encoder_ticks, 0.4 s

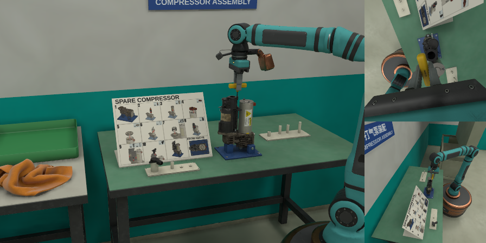R joints -30 -8 97 0 90 131, 506 253 1060, 0 0 -100, 98 -21 0, 17. Camera -814 1163 1444, 85 -42 -32, -44 -90 0
1712,1957,3157,2049,3075,3543,17

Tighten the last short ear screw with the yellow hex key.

1711,1957,3156,2048,3076,3966,0
